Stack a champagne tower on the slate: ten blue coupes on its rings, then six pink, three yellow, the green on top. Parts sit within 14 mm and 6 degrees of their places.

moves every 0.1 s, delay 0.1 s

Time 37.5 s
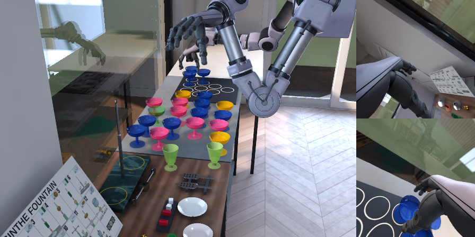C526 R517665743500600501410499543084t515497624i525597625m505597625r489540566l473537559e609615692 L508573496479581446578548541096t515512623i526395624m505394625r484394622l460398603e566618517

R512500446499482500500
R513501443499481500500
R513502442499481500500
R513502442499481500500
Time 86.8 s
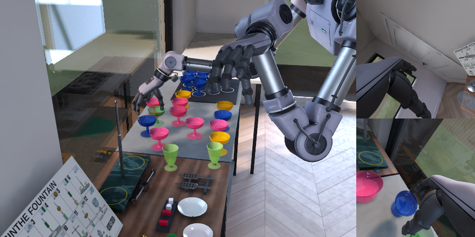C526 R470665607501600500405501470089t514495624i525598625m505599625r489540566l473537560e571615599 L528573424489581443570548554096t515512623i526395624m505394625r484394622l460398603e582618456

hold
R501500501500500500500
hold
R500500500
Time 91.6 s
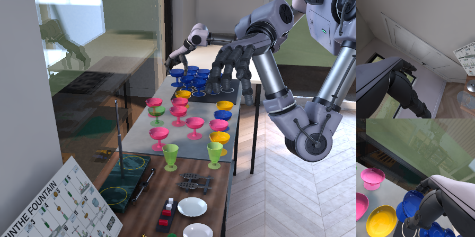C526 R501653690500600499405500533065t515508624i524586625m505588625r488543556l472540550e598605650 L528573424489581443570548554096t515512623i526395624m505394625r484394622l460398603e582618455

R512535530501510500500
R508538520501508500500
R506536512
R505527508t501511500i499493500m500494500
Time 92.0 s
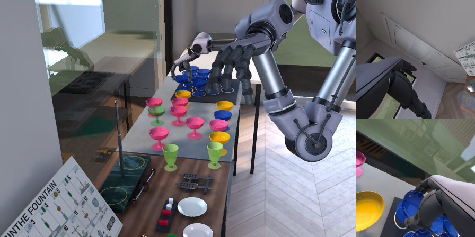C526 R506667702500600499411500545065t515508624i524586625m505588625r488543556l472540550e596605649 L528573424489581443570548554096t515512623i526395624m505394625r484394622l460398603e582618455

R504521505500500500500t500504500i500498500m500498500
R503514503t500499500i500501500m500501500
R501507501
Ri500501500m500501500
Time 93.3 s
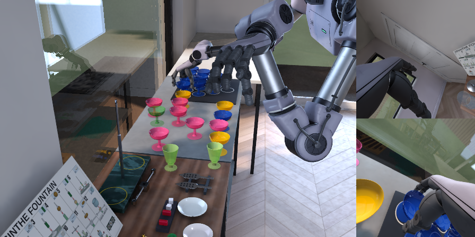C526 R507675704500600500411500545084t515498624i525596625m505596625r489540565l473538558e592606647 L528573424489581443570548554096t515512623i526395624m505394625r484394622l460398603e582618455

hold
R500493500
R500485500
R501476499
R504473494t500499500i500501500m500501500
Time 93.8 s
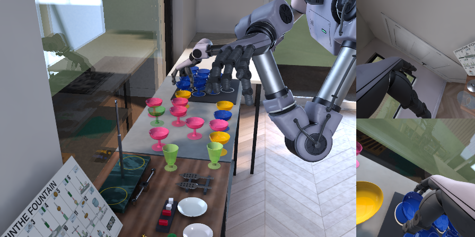C526 R507672703500600500411500545084t515498624i525596625m505596625r489540566l473538559e594605648 L528573424489581443570548554096t515512623i526395624m505394625r484394622l460398603e582618455

R511480478t500497500i500502500m500502500
R519493461500499500500i500502500
R524501450
R524502448500498500500m500501500
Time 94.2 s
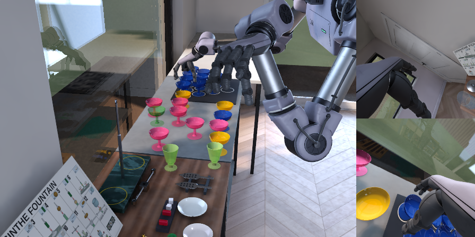C526 R511664695500600500410500544088t515495624i525598625m505598625r489540566l473538559e607607651 L528573424489581443570548554096t515512623i526395624m505394625r484394622l460398603e582618455

R524501448
R525502447499498500500
R524502448
R524502448
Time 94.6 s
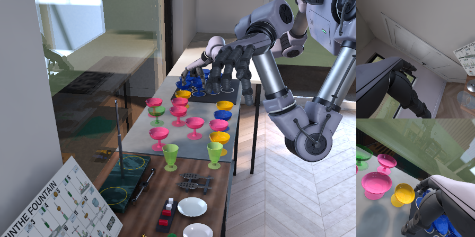C526 R523664671500600501409499542089t515494624i525598625m505599625r489540566l473538559e627611647 L528573424489581443570548554096t515512623i526395624m505394625r484394622l460398603e582618455

R524502449499498499500
R525502448
R524501448499498500500
R523502448
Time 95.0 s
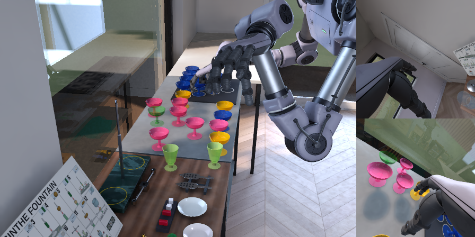C526 R531665652500600501409500541089t515494624i525598625m505599625r489540566l473538559e636616638 L528573424489581443570548554096t515512623i526395624m505394625r484394622l460398603e582618455

R523502450500498500500
R524502450
R523501452499498499500
R521501455
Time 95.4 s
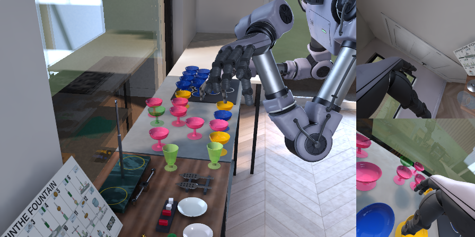C526 R541665631499600501408499539089t515494624i525598625m505599625r489540566l473538559e645624615 L528573424489581443570548554096t515512623i526395624m505394625r484394622l460398603e582618455

R515501465500499500500
R511501475500499500500
R506501488
hold
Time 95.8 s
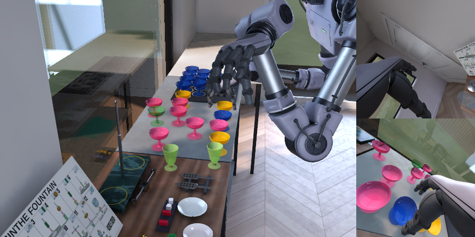C526 R548665616500600500407500537089t515494624i525598625m505599625r489540566l473538559e650625591 L528573424489581443570548554096t515512623i526395624m505394625r484394622l460398603e582618455

hold
hold
R500514500
R500526499t500502500i500498500m500498500
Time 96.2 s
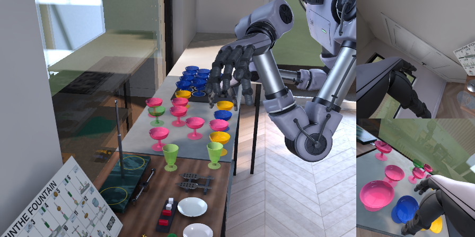C526 R549666615500600500407500537089t515494624i525598625m505599625r489540566l473538559e650625590 L528573424489581443570548554096t515512623i526395624m505394625r484394622l460398603e582618455

R500527499t500506500i499495500m500495500
R500518500i499495500m500495500
R500510501t500505500i500495500m500495500
Rt500505500i499495500m500495500
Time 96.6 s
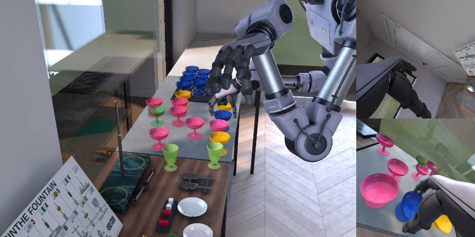C526 R548675614500600500407500537080t515499624i525594625m505595625r489540566l473538559e651625590 L528573424489581443570548554096t515512623i526395624m505394625r484394622l460398603e582618455

Rt500506500i499495500m500495500
Rt500505500i499495500m500495500
Rt500505500i499495500m500495500
Rt500499500i500500501m500495500
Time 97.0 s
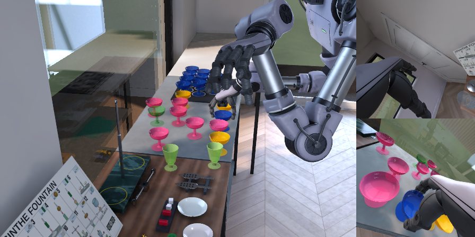C526 R549676615500600500407500537069t515505624i524589625m505589625r489540566l473538559e651625590 L528573424489581443570548554096t515512623i526395624m505394625r484394622l460398603e582618455

Rt500506500i500498500m500498500
Rt500512500i500495500m500497499r500500497l500500498
Rt501518500i499492500m500495500
R500498500t501516500m500494499r500500497l500500497
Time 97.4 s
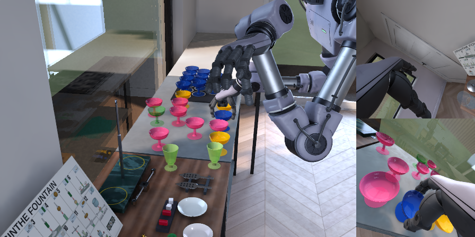C526 R549676615500600500407500537067t515505624i524588625m505588625r489540565l473538559e651625590 L528573424489581443570548554096t515512623i526395624m505394625r484394622l460398603e582618455

R500489500t501516499i499491500m500492499r500500497
R500478500t501514500i499490500m500491499l500500498
R500468500r500500497l500500498
R499463500
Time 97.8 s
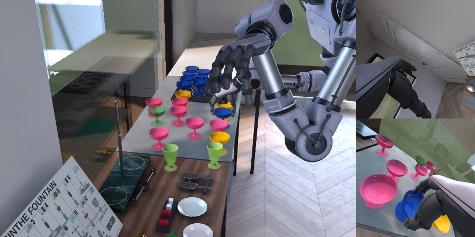C526 R549671615500600500407500537065t515508624i524588625m505588625r489540561l473538556e651624590 L528573424489581443570548554096t515512623i526395624m505394625r484394622l460398603e582618455

R499460500t501515499r500501497l500501498
R500462499
R501476499r500501498l500501498
R500491500
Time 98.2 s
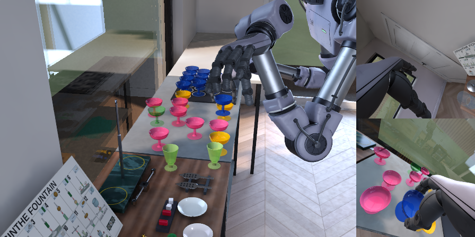C526 R549656615500600500407500537065t515507624i524587625m505587625r488541558l473538554e648625589 L528573424489581443570548554096t515512623i526395624m505394625r484394622l460398603e582618455

Rr500501498l500501498
hold
R500500500
hold
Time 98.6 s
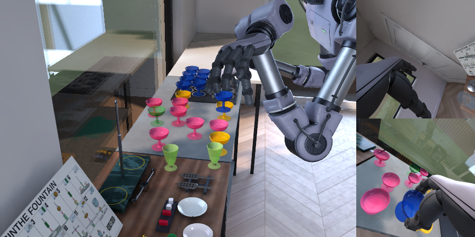C526 R549654615500600500407500537065t515507624i524587625m505587625r488542556l472540551e648626589 L528573424489581443570548554096t515512623i526395624m505394625r484394622l460398603e582618455

R503500505500504500500
R508500515500511500500
R514500524500516500500
R516500529500519500500
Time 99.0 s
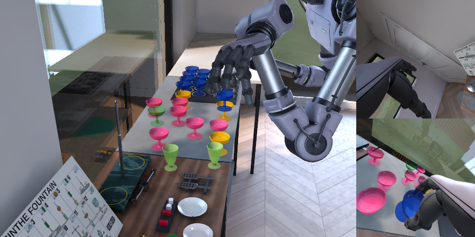C526 R551654618500600500411500546065t515507624i524587625m505587625r488542556l472540551e649625591 L528573424489581443570548554096t515512623i526395624m505394625r484394622l460398603e582618455

R517501532500520500500
R517501534500520500500
R516500535501519500500
R516500535501519500500
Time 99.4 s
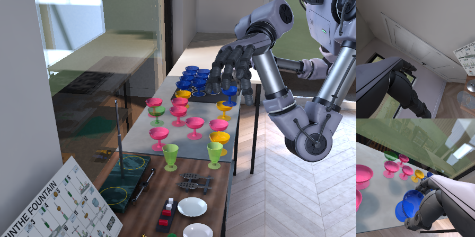C526 R558654632500600499428500569065t515507624i524587625m505587625r488542556l472540551e656621608 L528573424489581443570548554096t515512623i526395624m505394625r484394622l460398603e582618455

R515500536500519500500
R514501536500520500500
R513501537500520500500
R512502536500520500500
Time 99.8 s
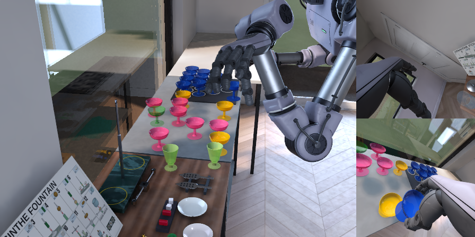C526 R564654647500600500449500586065t515507624i524587625m505587625r488542556l472540551e659612630 L528573424489581443570547554096t515512623i526395624m505394625r484394622l460398603e582618455

R511502538500519499500
R509504538500519500500
R508505538501520500500
R508506537501520500500
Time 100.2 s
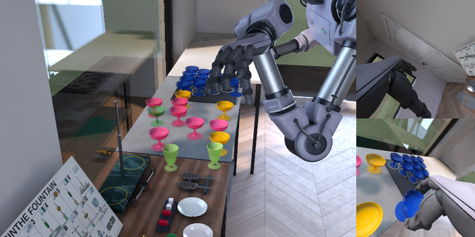C526 R569656664500600500479500598065t515507624i524587625m505587625r488542556l472540551e654593656 L528573424489581443570547554096t515512623i526395624m505394625r484394622l460398603e582618455

R506506536500519500500
R506507539500520500500
R504507539500520500500
R504508536500519499500
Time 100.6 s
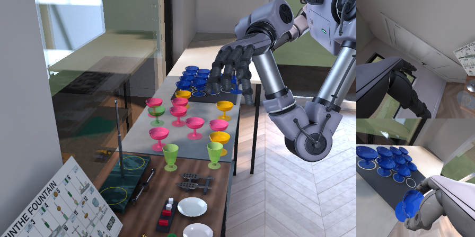C526 R571659678499600500503500600065t515507624i524587625m505587625r488542556l472540551e648583665 L528573424489581443570548554096t515512623i526395624m505394625r484394622l460398603e582618455

R502508537500519499500t502515500r500501500l500501500
R501507537500519500500
R500507538500519500500
R499507539501520500500
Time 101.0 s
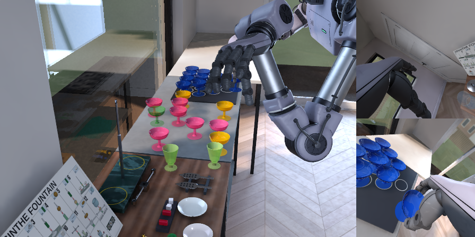C526 R572662694500600499531501595065t515507624i524587625m505587625r488543556l472540551e642581668 L528573424489581443570548554096t515512623i526395624m505394625r484394622l460398603e582618455

R498509539501517500500
R497510543501513500500
R495510545501507500500
R493511543501503500500
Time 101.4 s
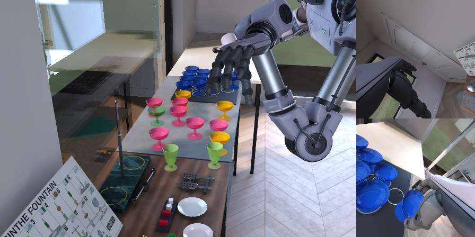C526 R571666711500600500551500586065t515507624i524587625m505587625r488543556l472541551e635590665 L528573424489581443570548554096t515512623i526395624m505394625r484394622l460398603e582618455

R493513534501501500500
R492516523
R492516511t500508500i500496500m500496500
R493514504t499500500i500499500m500499500
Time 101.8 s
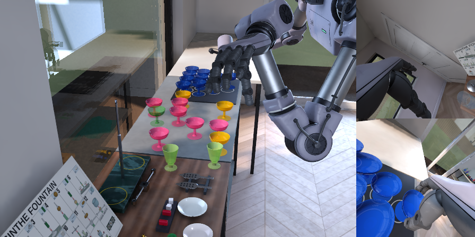C526 R568672724500600499553501585066t515507624i524587625m505587625r488543556l472541551e621601658 L528573424489581443570548554096t515512623i526395624m505394625r484394622l460398603e582618455

R496509501t500499500i500501500m500501500
hold
R499501500500500500500t501500500i500501500m500501500
Ri500501500m500501500
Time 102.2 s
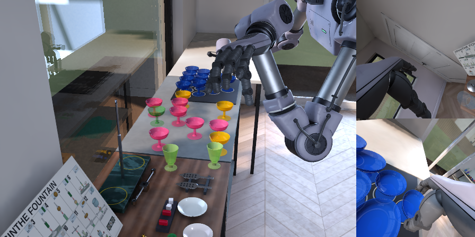C526 R567675724500600500553500585069t515505624i524589625m505589625r488543556l472541551e619603656 L528573424489581443570548554096t515512623i526395624m505394625r484394622l460398603e582618455

Rt500495500i500505500m500505500
Rt500491500i501509500m500507500r500498505l500498504
Rt499493500i501507500r500497506l501497506
Ri500502500r500498507
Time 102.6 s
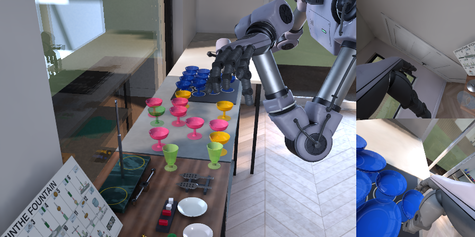C526 R567675724500600500553500585082t515498624i525596625m505594626r488542558l472539553e618603656 L528573424489581443570548554096t515512623i526395624m505394625r484394622l460398603e582618455

Rt500501500r500499505l500499504
Rt500501500r500500504l500500503
hold
hold
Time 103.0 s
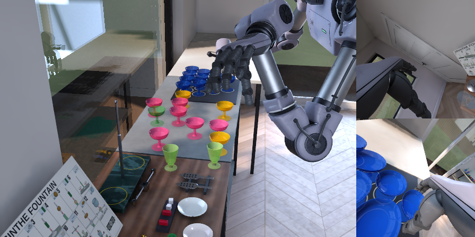C526 R567675724500600500553500585083t515498624i525596625m505596625r489540565l473538559e618603656 L528573424489581443570548554096t515512623i526395624m505394625r484394622l460398603e582618455

R500493500r500500501
R500485499
R499475498
R496472494500499500500t500499500i500501500m500501500
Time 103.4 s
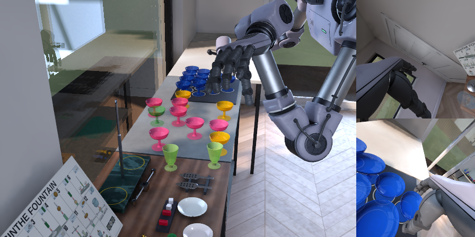C526 R567671724500600500553500585083t515498624i525596625m505596625r489540566l473538559e620601658 L528573424489581443570548554096t515512623i526395624m505394625r484394622l460398603e582618455

R486480481500493500500t500497500i500502500m500503500
R477493466500487500500
R471501456499483500500
R470501454499482500500
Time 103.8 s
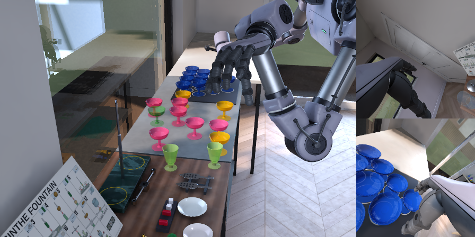C526 R558664712500600500539500592089t515495624i525598625m505599625r489540566l473538559e625600659 L528573424489581443570548554096t515512623i526395624m505394625r484394622l460398603e582618455

R469500455500483500500
R469500455500483500500
R469501454500483500500
R469500455500483500500
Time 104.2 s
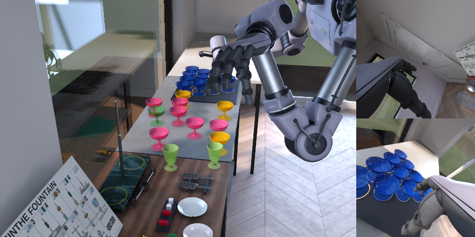C526 R547664695500600500518500598089t515495624i525598625m505599625r489540566l473538559e623608651 L528573424489581443569548554096t515512623i526395624m505394625r484394622l460398603e582618456

R469501455499483500500
R469501454499482500500
R470502455500483500500
R470502455500483501500
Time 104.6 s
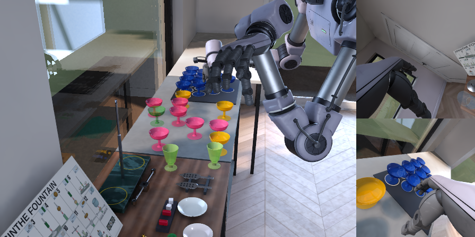C526 R534664676501600500493500600089t515495624i525598625m505599625r489540566l473538559e618618637 L528573424489581443570548554096t515512623i526395624m505394625r484394622l460398603e582618456

R469501455500483501500
R470501455500483500500
R470501455499483500500
R469501455499483500500
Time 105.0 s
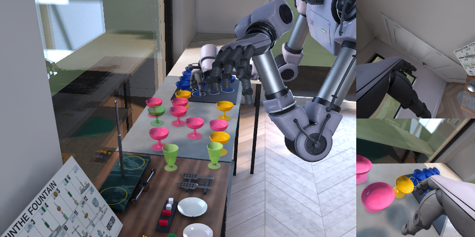C526 R522665658500600500469500595089t515495624i525598625m505599625r489540566l473538559e610625620 L528573424489581443570548554096t515512623i526395624m505394625r484394622l460398603e582618456

R469502455500483500500
R470502455500483501500
R472501457499482501500
R475501462499484500500
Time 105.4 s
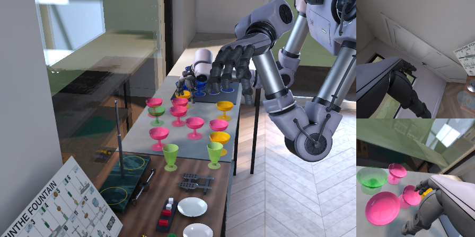C526 R509665639500600500446500584089t515495624i525598625m505599625r489540566l473538559e603628604 L528573424489581443570548554096t515512623i526395624m505394625r484394622l460398603e582618456

R480501470500487500500
R486501479500490500500
R493500489500494501500
R497500497
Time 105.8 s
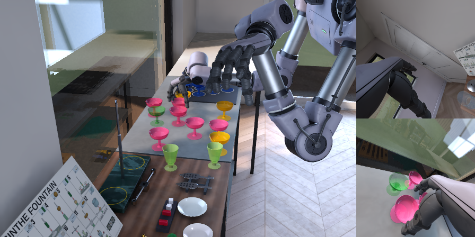C526 R501666628501600500432500573089t515495624i525598625m505599625r489540566l473538559e598627595 L528573424489581443570548554096t515512623i526395624m505394625r484394622l460398603e582618455

hold
hold
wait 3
R501500500
hold
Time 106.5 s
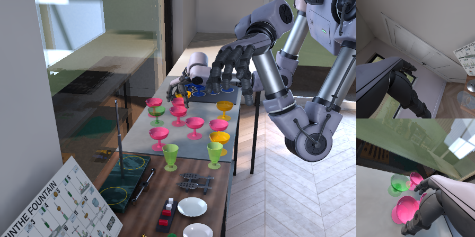C526 R501666627500600500432500573089t515495624i525598625m505599625r489540566l473538559e598627594 L528573424489581443570548554096t515512623i526395624m505394625r484394622l460398603e582618455

hold
hold
R500514501
R500526501t500503500i500498500m500499500
R501527500t500506500i500495500m500495500
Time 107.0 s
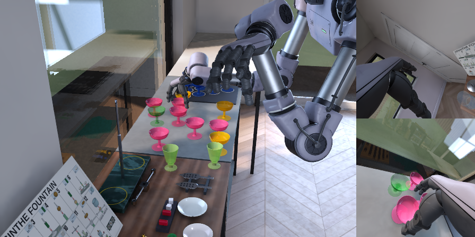C526 R501669628500600500432500573089t515495624i525598625m505599625r489540566l473538559e598627595 L528573424489581443570548554096t515512623i526395624m505394625r484394622l460398603e582618455

R500518500t500506500
R500510500t500506500i500495500m500495500
Rt500506500i500495500m500495500
Rt500506500i500495500m500495500
